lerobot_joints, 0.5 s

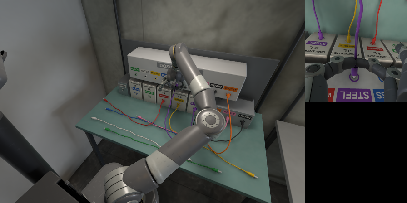R joints 37 72 106 80 -119 117 -93, 710 87 1054, 22 10 -97, -20 98 5, 0, tips 0 -13 159, 30 94 176, 0 8 161, -30 94 177. Torso joints 675. Base. Camera -73 -213 1648, 65 40 -65, 50 -86 -2
{"j1.pos": 37.3, "j2.pos": 72.0, "j3.pos": 106.0, "j4.pos": 80.4, "j5.pos": -119.1, "j6.pos": 117.0, "j7.pos": -93.1, "grip.pos": 0, "thumb_x.pos": 0.0, "thumb_y.pos": -13.2, "thumb_z.pos": 159.2, "index_x.pos": 30.3, "index_y.pos": 94.3, "index_z.pos": 176.1, "middle_x.pos": 0.0, "middle_y.pos": 8.2, "middle_z.pos": 161.0, "ring_x.pos": -30.3, "ring_y.pos": 94.3, "ring_z.pos": 176.8, "t1.pos": 675.1, "forward.pos": 0.0, "left.pos": 0.0, "turn_left.pos": 0.0}

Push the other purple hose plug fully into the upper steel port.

{"j1.pos": 35.9, "j2.pos": 71.4, "j3.pos": 105.5, "j4.pos": 78.6, "j5.pos": -119.0, "j6.pos": 116.9, "j7.pos": -93.5, "grip.pos": 0, "thumb_x.pos": 0.0, "thumb_y.pos": -4.2, "thumb_z.pos": 153.2, "index_x.pos": 30.3, "index_y.pos": 103.6, "index_z.pos": 172.0, "middle_x.pos": 0.0, "middle_y.pos": -5.3, "middle_z.pos": 152.5, "ring_x.pos": -30.3, "ring_y.pos": 103.2, "ring_z.pos": 172.0, "t1.pos": 675.2, "forward.pos": 0.0, "left.pos": 0.0, "turn_left.pos": 0.0}
